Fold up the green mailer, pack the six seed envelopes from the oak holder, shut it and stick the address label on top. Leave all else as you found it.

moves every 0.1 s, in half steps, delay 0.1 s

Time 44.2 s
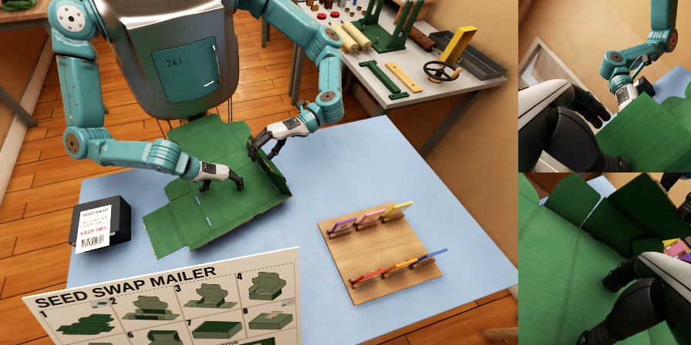C555 R466663353506600499599494513096t519486619i521599625m504600625e374631372 L498634363450582472572557540054t515487625i521418625m504418625e549605453

L572522538e515498539
Rt501501501 L575540541t499501499e511506539
Rt500500501 L581532543503500497500
Rt500502501 L588506548507502490500t500502500
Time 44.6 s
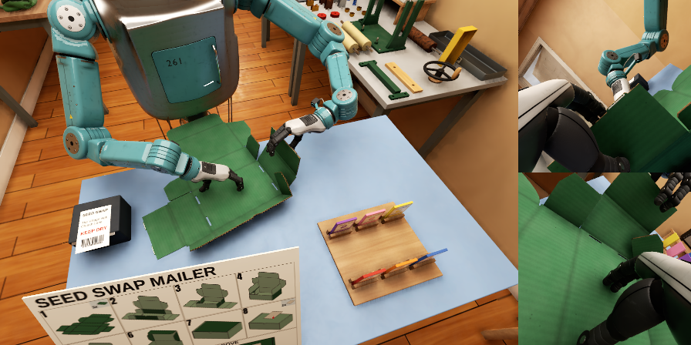C555 R466663353507600499599494513096t519486619i521599625m504600625e374631372 L514639372451582472572557540054t515487624i521418625m504418625e552605461

Rm498498503 L585472547509502485500
Rt502501500 L575446541509500485500
Rt501501500 L525442511514500478500t500506500i500495500m500495500
Rt501502500 L455452468523500463500t500501500i499500500m500499500e508444459
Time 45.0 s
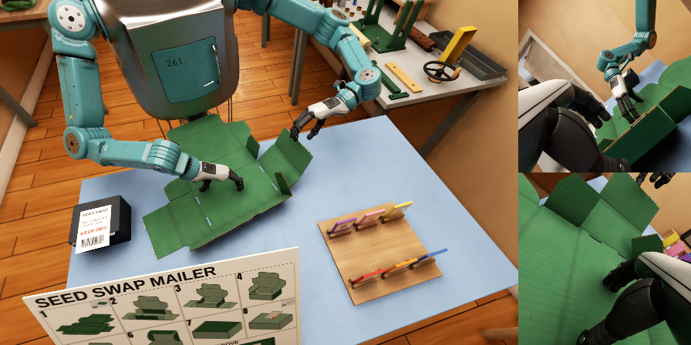C555 R466663353506600499599494513096t519487619i521599625m504599625e374631372 L527630380461590479579544543058t515489624i521417625m504417625e556596467

L407460434527500453500t500505500i500495500m500495500e495440417
Rt501500500 L395462427526500451500t501507500i500493500m500493500e480434388
Rt498498500m498498503 L422472447520500462500
Rt497499500 L467486475
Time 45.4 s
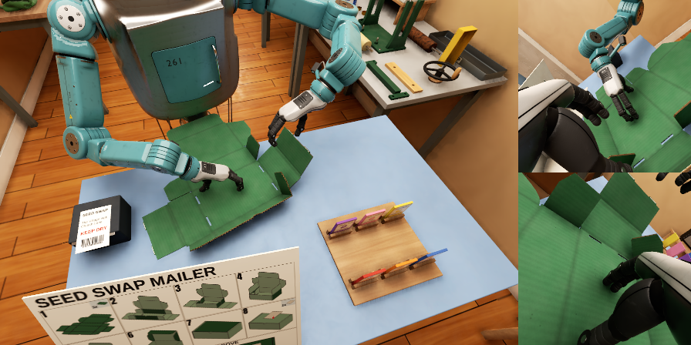C555 R466663353507600499599493513096t519486619i521599625m504600625e374631372 L509623369493600496588508548072t515496624i521409626m504410625e553584447

Rt498501501 L495500494
Rt498501500
Rt499503501
Rt501500501
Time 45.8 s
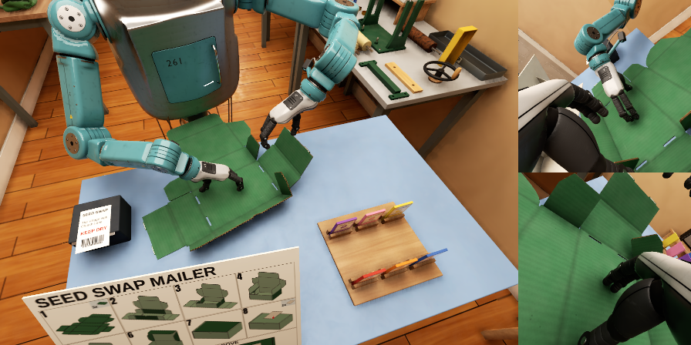C555 R466663354507600499599493513096t518486619i521599625m504599625e374631372 L508622368494600497588507548075t515498624i521408625m504408625e553583446

Rt500501501 L496510491
Rt502500501 L466536467504500498500
Rt503502501 L433564443509500496500
Rt501500500 L419578431511500495500
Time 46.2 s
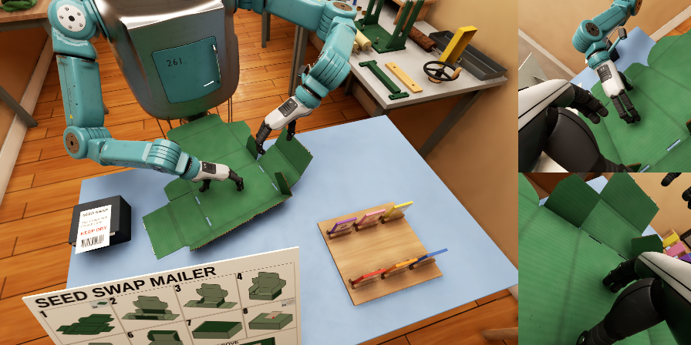C555 R466663354507600499599494513096t519486620i521599625m504599626e374631372 L501629363495600500588504548075t515498624i521408625m504408625e548586438

R492528497t499502500 L423582436509500496500
R486492489503502512500t498500500 L443592451505500498500e442534443
R479454472503504507500t499501500 L464604468e453540464
R469426446501504497500t498503503m499497500 L482608484
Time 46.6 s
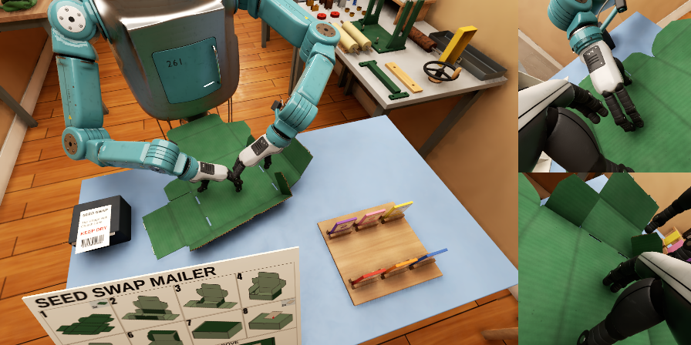C555 R463660351504600500599496512096t518487620i521599625m503597628e373630370 L489648352497600504588501548075t515498624i520409625m504408625e536593426

R462418425501506487500t498504504m500502498 L492606501502500499500
R457418410502510479500t497504504m498505497 L498588510
R454430413504508480500t498503501 L499552503499502498500
R453432416503506481500t499503500m500501499 L503526501
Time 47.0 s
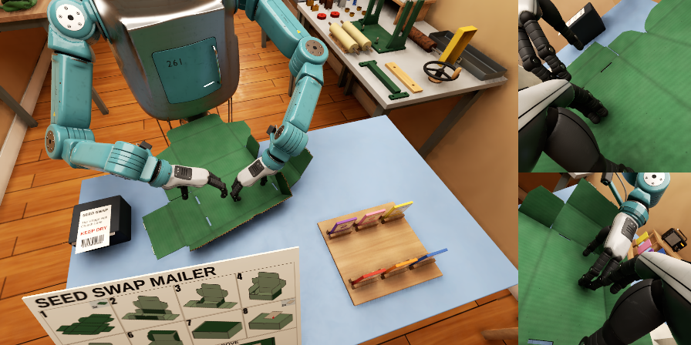C555 R454643335516599501598484508092t515492624i521599625m503599626e366623365 L487663351496600504588501548075t516498624i521408625m505410624e531601425

R457440425501506482500
R474466452m501500500 Lt499500501m499497502
R492490482501502497500
Lm499496502
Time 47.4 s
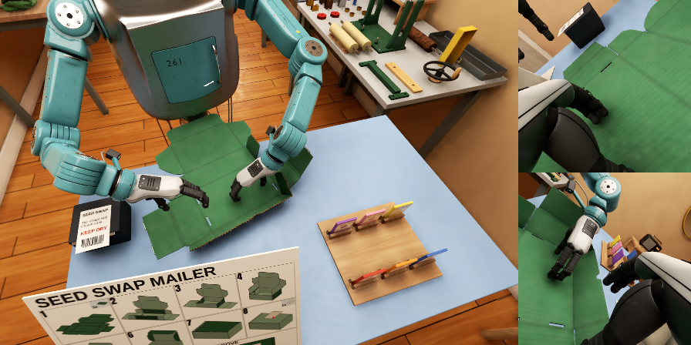C555 R448635325524597501597476505090t515495624i521599625m504599626e363619363 L487663351497600503588501548075t516499624i521408625m504411624e531601425

Lm499495502
hold
Lt499499500m499494502
R503504497
R503506497 Lm499493502
Lt498500500
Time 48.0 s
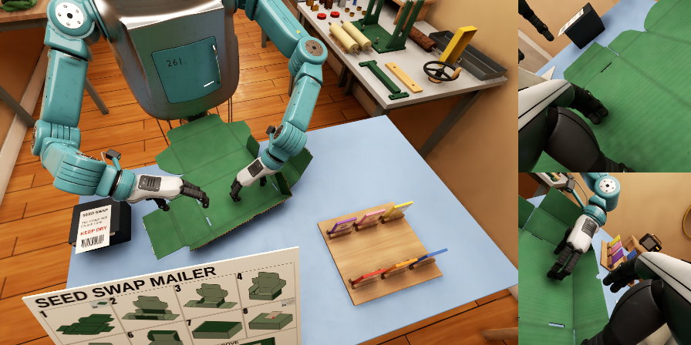C555 R449635325524597501597476505090t515495624i521599625m504599626e364619363 L487663351497600503588501548074t516498625i521408625m504410625e531601425

hold
Lm498492502
hold
Rm500498500 Lt498500499
Rt500498500i498502500m500483497 Lm498491501
Rt500496499i496504499m500456480
Rt500494499i495505499m501452462 Lt498500500
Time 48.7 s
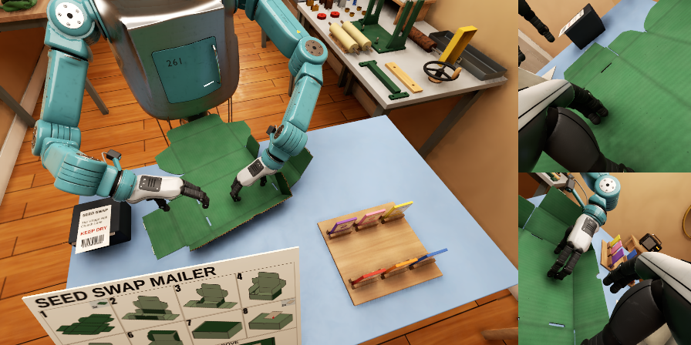C555 R449635325524597501597476505086t515493624i520601625m504588624e364619363 L487663352496600503588502548074t515498624i521408625m504410625e531601425

Rt500495499i496504499m502464458 Lm499491501
Rm502486473 Lm499490501
hold
Rm500499494
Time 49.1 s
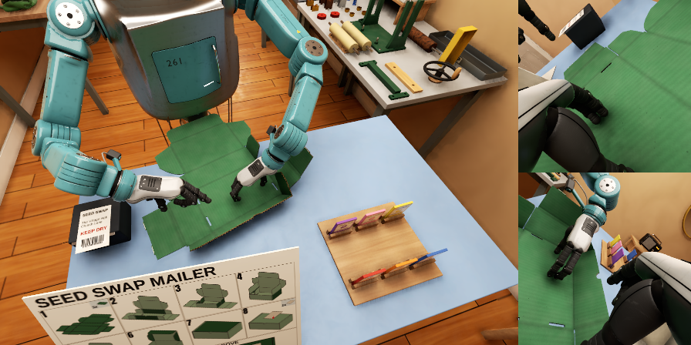C555 R449635325524597501597476505072t515488623i515606624m506544581e364619363 L487663352496600503588502548074t515498624i521408625m504409625e531601425

Rm500500494 Lt498501500
R506510484505516502500t500505501i500496501 L503528503m498489501
R511522466514538507500i500495501 L503530503
R515532456520554511500t500508501i500492501
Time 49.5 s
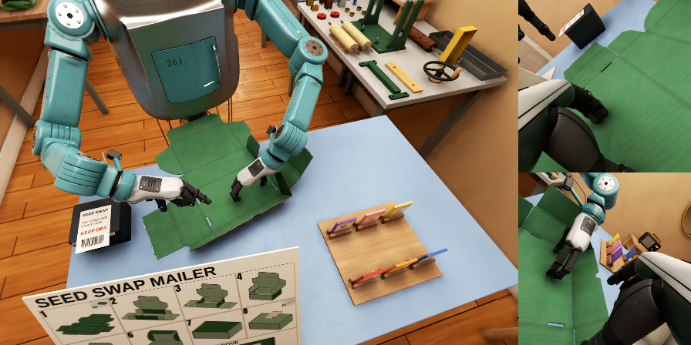C555 R449636323523597502597477496068t515490624i515603625m506544574e365620363 L487663352497600503588502548074t515498624i521408625m504409625e531601425

R517534451520560511500t500507501i500493501e528510503
R517534451518560512500t500507500i500493500
R515532451519560513500t500505500i500494500 Lm498488502
R515532451521562513500t500507498i500490492 Lt498502501
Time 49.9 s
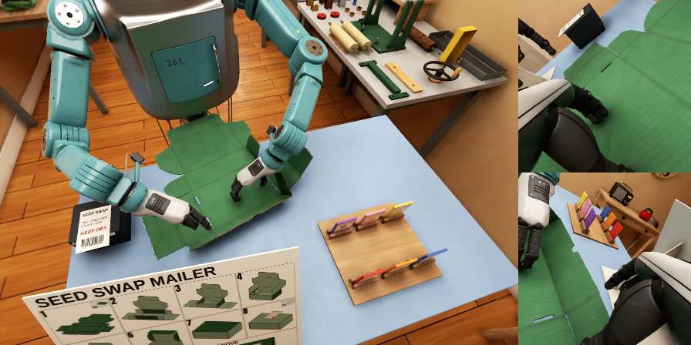C555 R452643314517598508588489453054t515499625i515594625m506544574e372621363 L487663352497600503588502548074t515498624i521408625m504409625e531601425

R515534451520562511500t500509493i499494495
R513540457518558512500t500512485i500493490 Lm499487501
R508548468516550511500t500509486i500496493 L505532502m499487501
R496558495510534508500t500504491i500496492 Lt499500499i500502500m500497500
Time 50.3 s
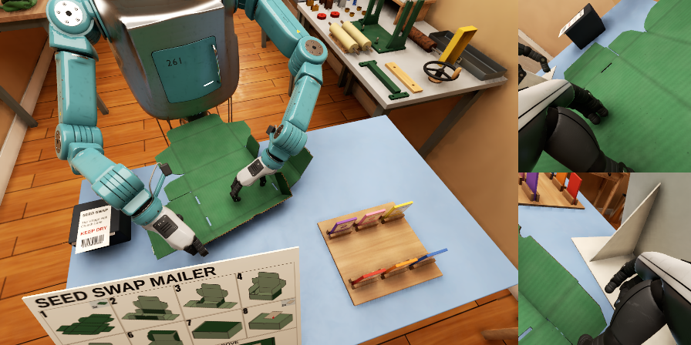C555 R455650305514598516560505420036t515512615i515583617m506544574e381621362 L487662351497600503588501548075t515498625i521408625m504409625e531601425

R479568527504516505500i500499498 Lt500494500i500506500m500502500
R479554531t500504499i500497501m500500499 Lt500488500i500509501m500504500
R489526516t500500499i500499497m500500501 Lt500486500
Rt500502500i500497499m500499500 Lt499489500i500502500m500502501
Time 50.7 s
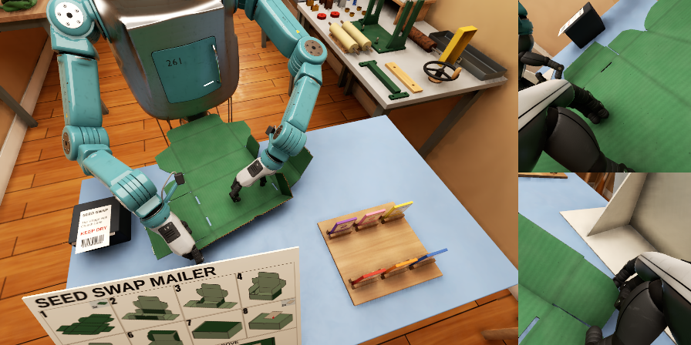C555 R451660309514598517551508414031t515516609i515580613m506544574e377626367 L487663351497600503588501548073t516499625i521413626m504410624e530601425

Rt500504500i500495498m500500497 Lt499492501i500500499
Rt500499500i500499498m500500499 Lt499495501i500498500m500501501
Ri500500496m500499500 Lt499496500i500497500
R500498504 Li500497500m499500501
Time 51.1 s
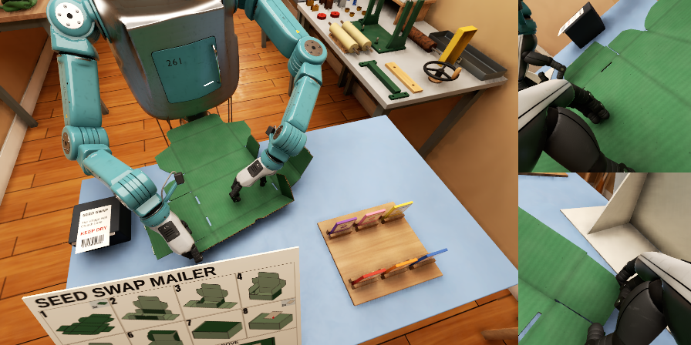C555 R451661309514598517551508414030t515517609i515579611m506544574e377626367 L487663351497600503588501548073t516499625i521412626m505409624e530601425

R497486508 Lt499497500
R492484517502500499500i501498498 Li500497500
R487486525503500497500i501497498 Lt499498500m500499501
R481490535508500490500
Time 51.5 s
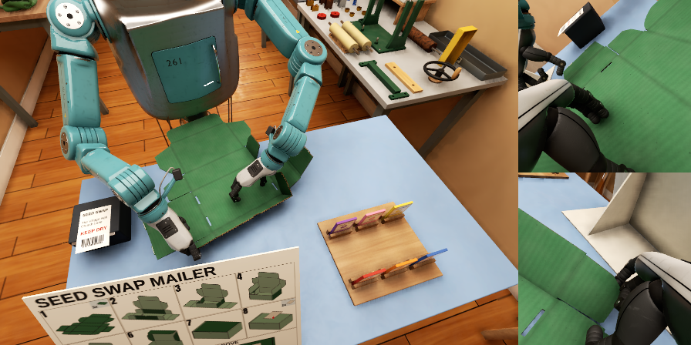C555 R450658312514597517550508414032t515515608i515582609m506543574e374627368 L487663351497600503588501548075t516499624i521410626m504410624e530601425

R479494542512500484500
R486502533509500487500i501494498
Rm500501501
Ri501493499
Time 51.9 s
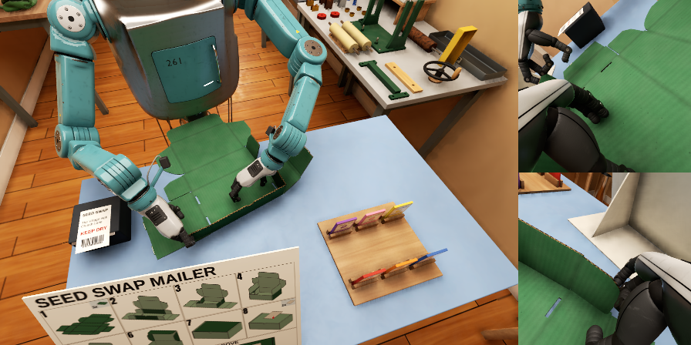C555 R446655319523595521550507414033t516515608i515583608m506542573e367629371 L487663351497600503588501548075t516499624i521410626m505409624e530601425

Ri501492499m500502502
R503508503i501492499
R499504512504498500500
R495502524505498496500i500495500
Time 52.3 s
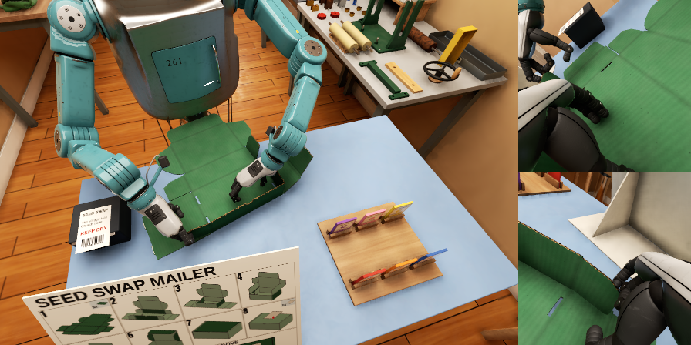C555 R446655319523595522550507414031t516515608i516578608m506543574e367629372 L487663351497600503588501548075t516499624i521410626m505409624e530601425

R498502534507496490500m499501502
R505504541509492487500i500498500
R514508542499480487500m500499500
R522510540486468489500i500501500
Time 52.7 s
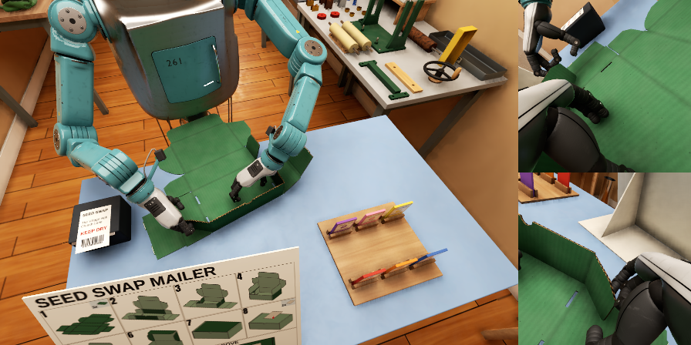C555 R446655327529592527555507416030t515515608i516575608m506544576e363632376 L487663351497600503588501548075t516499624i521410626m505409624e530601425

R530512533475462494500i499502501m501499499
R538510522468462497500i499503501m500500499
R544512511463464497500
R549514502461466496500i499502500
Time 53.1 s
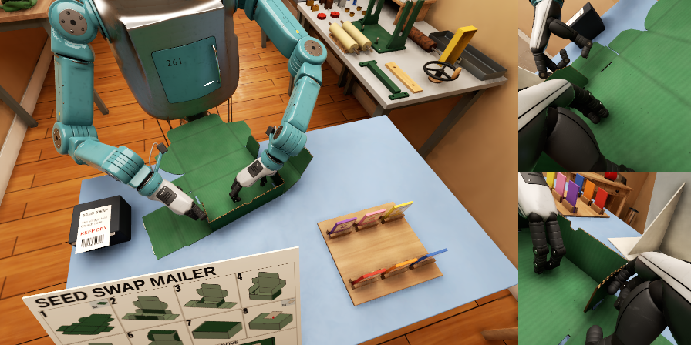C555 R453657333527595515575489434030t515515608i516577609m506543575e362633378 L487663351497600503588501548075t516499624i521410626m505409624e530601425

R548516489463470497500
R546516480470472496500i499502500
R538514477482480495500
R530510478495488498500
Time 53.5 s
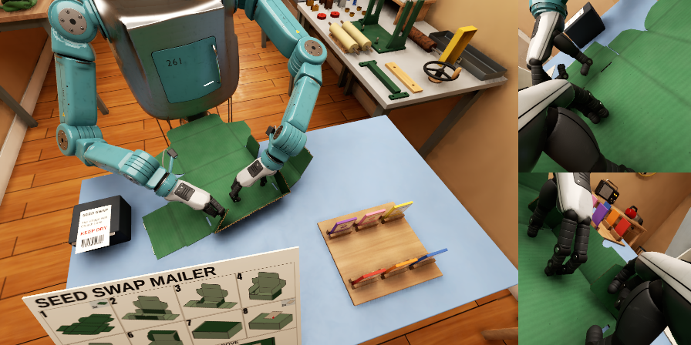C555 R463660331529596498586473457031t516515608i516579609m506544574e367633376 L487663351497600503588501548075t516499624i521410626m505409624e530601425

R518506486500494500500i500501500
R507504492
hold
R501504497500500500500
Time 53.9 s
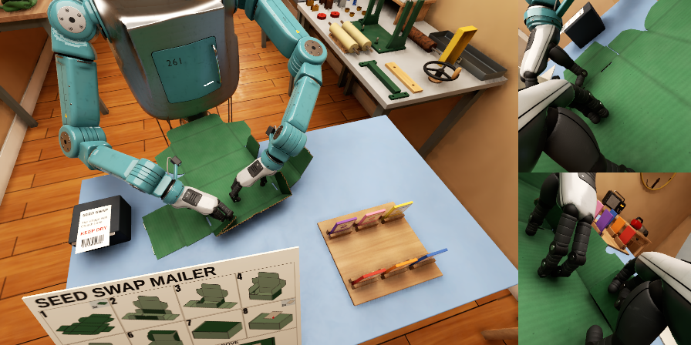C555 R466661329530596498588472461032t516515608i516580609m506544574e369632374 L487663351497600503588501548075t516499624i521410626m505409624e530601425

hold
hold
R504504494
R504506489
R505506491
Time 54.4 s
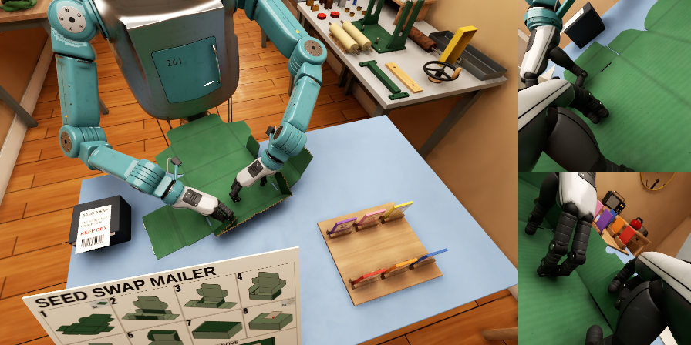C555 R466661328530596498588472461032t516515608i516580609m506544574e370632374 L487663351497600503588501548075t516499624i521410626m505409624e530601425

R501502497
R486488508505510502500
R465474516515522504500
R451464504530532504500
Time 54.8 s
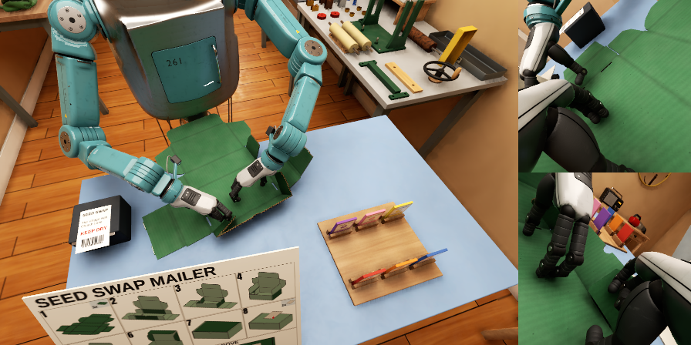C555 R463658330528596500585475453032t516515608i516580609m506544574e367632375 L487663351497600503588501548075t516499624i521410626m505409624e530601425

R449460484543536503500
R453454468546536504500
R462446464539532504500
R477448473524512505500
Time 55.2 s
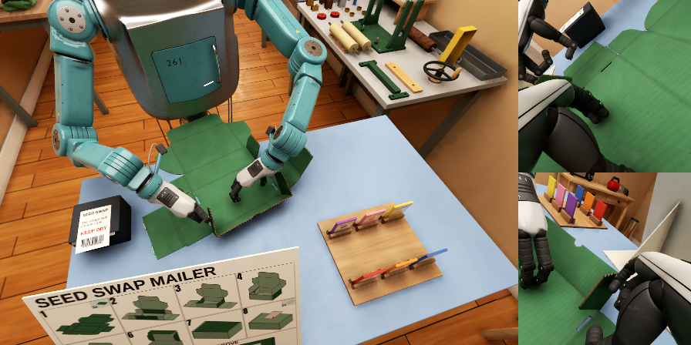C555 R452648326529593521570494428032t516515608i516580609m506544574e365629371 L487663351497600503588501548075t516499624i521410626m505409624e530601425

R490460483508488503500i500499500
R490474492496460502500
R485484500493436499500
R485490505491428495500
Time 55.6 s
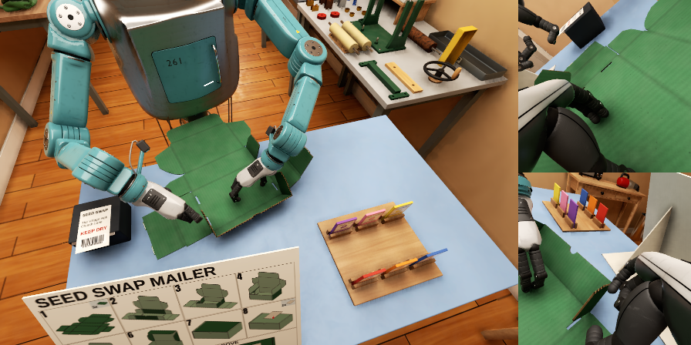C555 R449641325521593528585496448031t516515608i516579609m506544574e366622365 L487663351497600503588501548075t516499624i521410626m505409624e530601425

R485492507489430496500
R483496510490428498500
R482496513490422498500t500497503i500503503
R481498515489420496500i500503504
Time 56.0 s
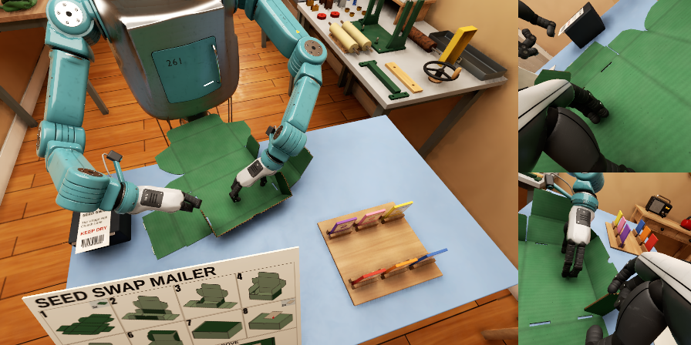C555 R444639328508595529600491500032t515514609i516580610m506544574e370616359 L487663351497600503588501548075t516499624i521410626m505409624e530601425

R480502518489424496500
R478508519490436498500
R479514521493446499500
R480520524496460500500
